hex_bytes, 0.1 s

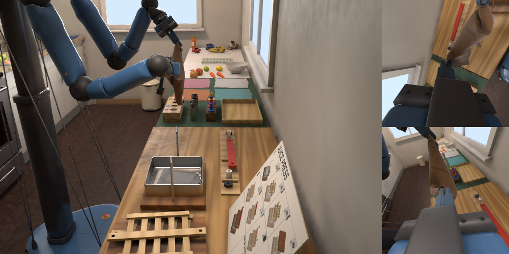R -78 340 1368, 19 33 93, 98 0 -20, 3. L -61 264 1551, 56 78 -27, -82 56 -6, 2. Base. Camera 709, -1 40 92, 100 3 0

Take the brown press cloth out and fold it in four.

77D7F983780C8137FEFFF7DB7EE7D284774D856FFC800800800
